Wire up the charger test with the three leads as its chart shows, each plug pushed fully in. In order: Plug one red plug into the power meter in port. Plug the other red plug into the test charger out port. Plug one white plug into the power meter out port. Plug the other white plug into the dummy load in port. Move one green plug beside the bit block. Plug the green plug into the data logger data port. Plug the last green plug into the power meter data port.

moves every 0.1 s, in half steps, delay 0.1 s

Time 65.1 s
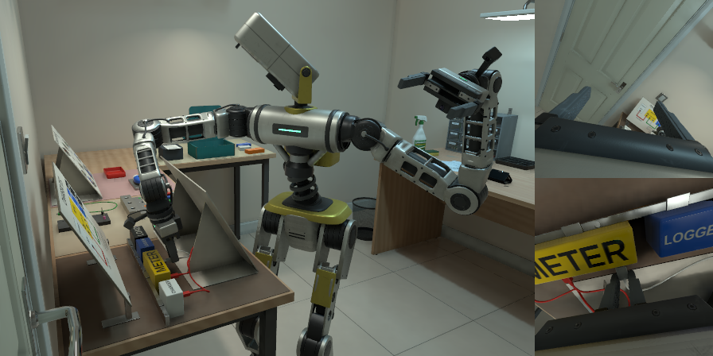C517 R436640506518598510451500587016e406562566 L577519448420510440442460571110e629584495

R483500491500500500500
R481500489
R477500488
R479500489
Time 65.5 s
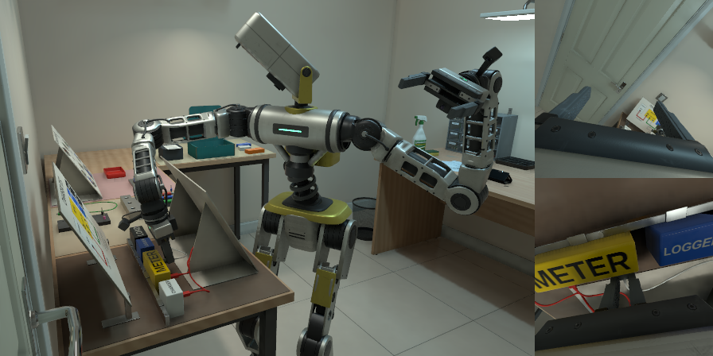C517 R434639505519598511452499587016e406562565 L577519448420510440442460571110e629584495

hold
R494500498
R502500502
R504500502
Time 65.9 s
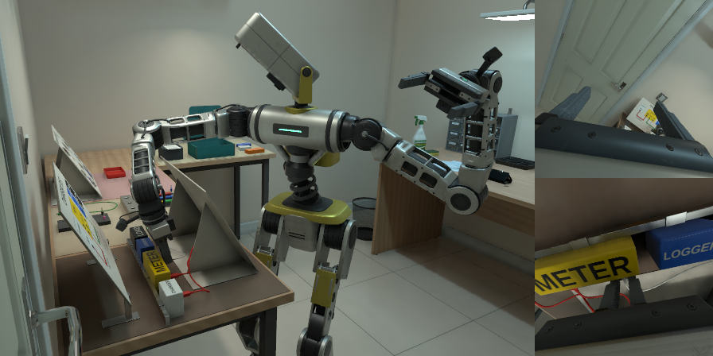C517 R433639504519598511452499588016e406562564 L577519448420510440442460571110e629584495

hold
hold
R502500502500500500515
hold
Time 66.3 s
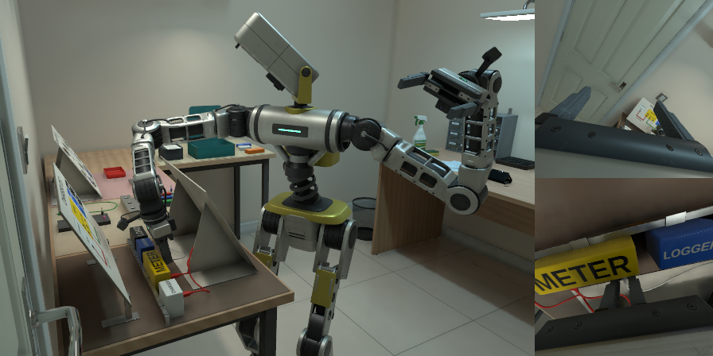C517 R433640504517598510452500588016e406562565 L576519448420510440442460571110e629584495

hold
hold
R500484502502504498500
R500456504500508498500
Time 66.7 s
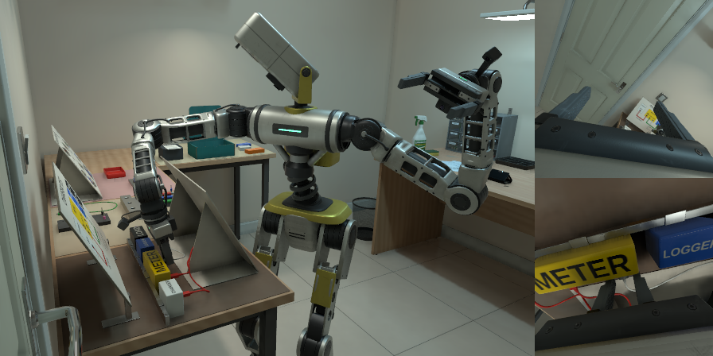C517 R433640505517598510452500588031e406562565 L576519448420510440442460571110e629584495

R493436516500516500500
R483432537500526500500e484466553
R472448554500532500500e483470577
R463476570500536500500e486482591
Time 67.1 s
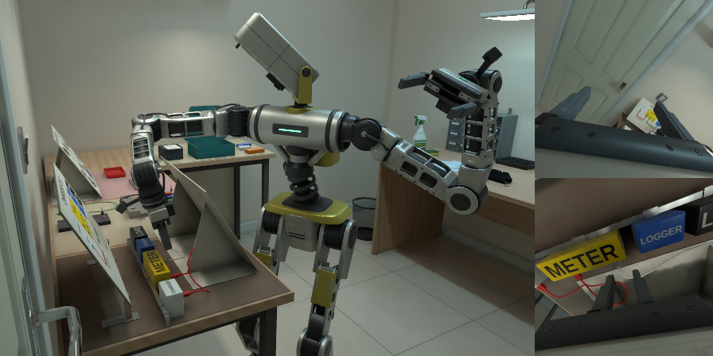C517 R431628509519598508463500593031e403556572 L577519448420510440442460571110e629584495

R459496577500538498500
R457500577500536498500
R455500579502536500500
R455502579502536500500
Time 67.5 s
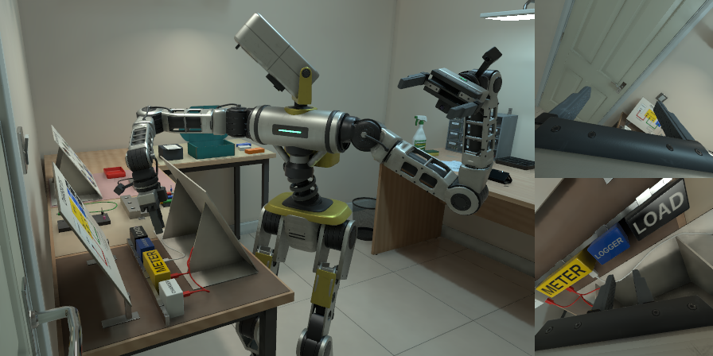C517 R422624525521598501490501599031e402554593 L576519448420510440442460571110e629584495

R455502579500536500500
R455500579500536500500
R457500577502536500503
R457500577502536500500
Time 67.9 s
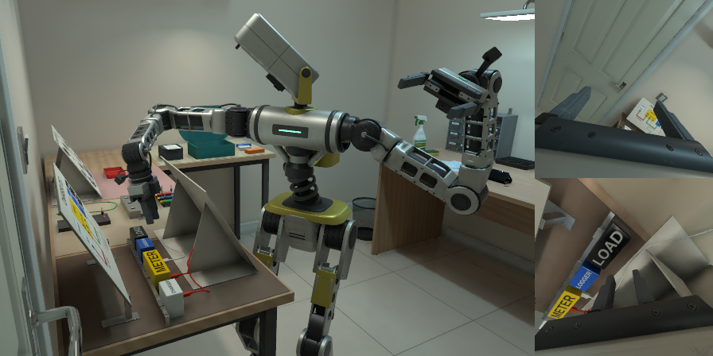C517 R412625542520598496518501598031e406555614 L576519448420510440442460571110e629584495

R455500579500538500500
R455500579500538500500
R455500579500536500500
R455500577502536500500
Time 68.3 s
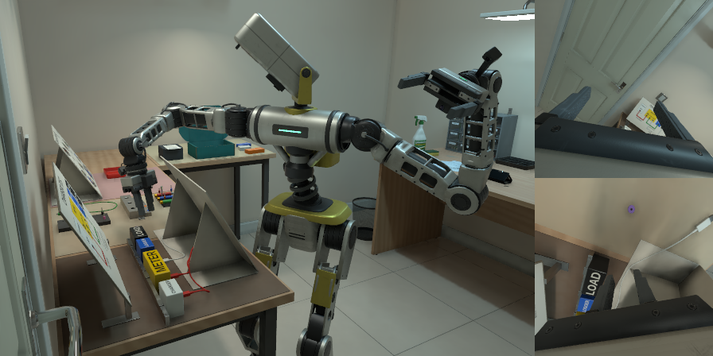C517 R402625559519598490545500589034e415555631 L576519448420510440442460571110e629584495

R459502577502536500500
R467504574500536500500e543504545 Le500500502
R481506569500536500500e547506545
R500508564500538500500
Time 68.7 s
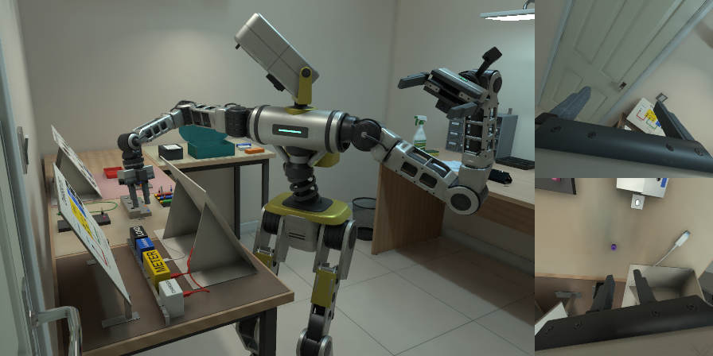C517 R394625576516598486567500574034e424554642 L576519448420510440442460571110e629584495

R518512559502538500500
R536514555502536500500
R549516549500536500500e567494543
R555518546500536500500e573498543
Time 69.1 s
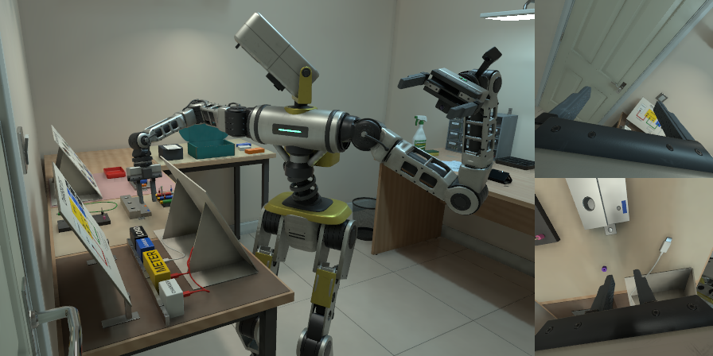C517 R397627589511598483585500552034e436553651 L576519448420510440442460571110e629584495

R551516540500532500500
R542512531500524500500
R529508520500516500500
R515506511500510500500
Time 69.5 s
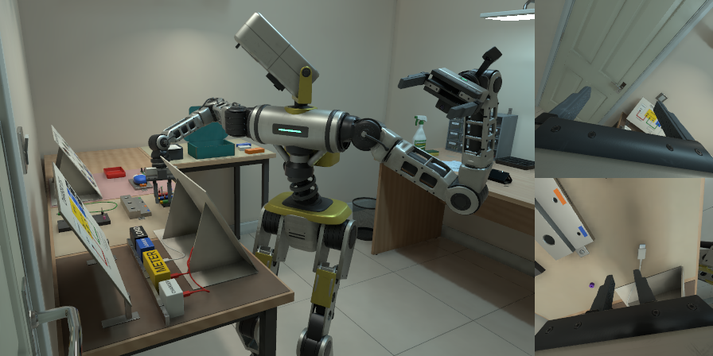C517 R407631598506598480595500531034e450552658 L577519448420510440442460571110e629584495

R508504507
hold
hold
hold
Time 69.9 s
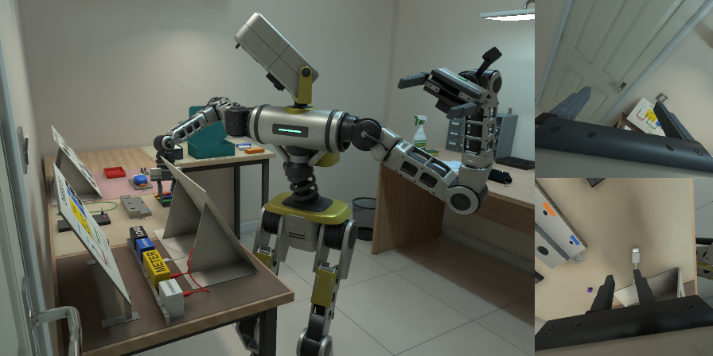C517 R410631599505598480596500526034e453551659 L576519448420510440442460571110e629584495

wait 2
R518516499500510500497
R534534498500518500496e510492503
R534542498500520500500e500482500
R528544498500516500500e486480495
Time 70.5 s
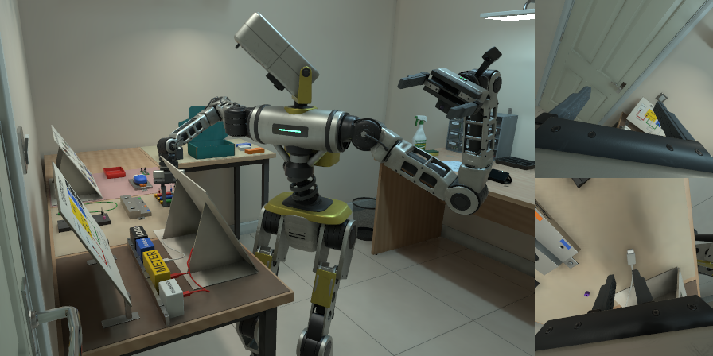C517 R413635599504598480598500520030e454551660 L576519448420510440442460571110e629584495

R516542499e471482488
R506536500500502500500e465484486
R500528502e475494490
R500518500
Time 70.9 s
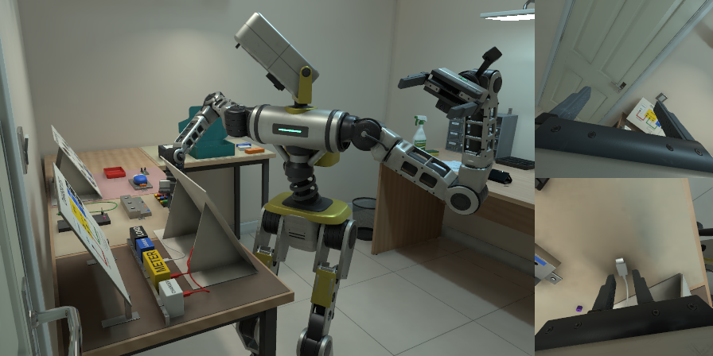C517 R417644599503598479599500513030e449547658 L577519448420510440442460571110e629584495

hold
hold
hold
R500500502500500500470
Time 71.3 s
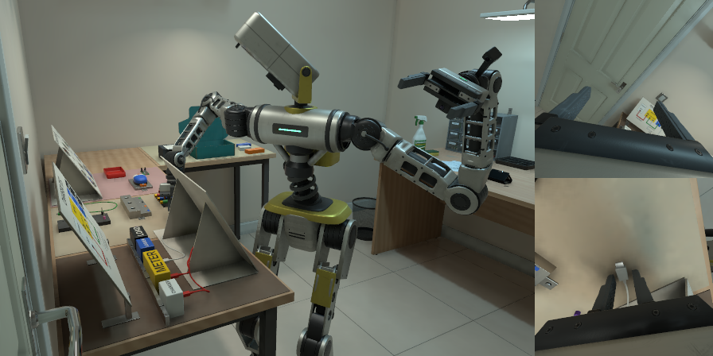C517 R417646599502598479599500512030e447547657 L577519448420510440442460571110e629584495

hold
R500500500
hold
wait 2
R491472489494494500500
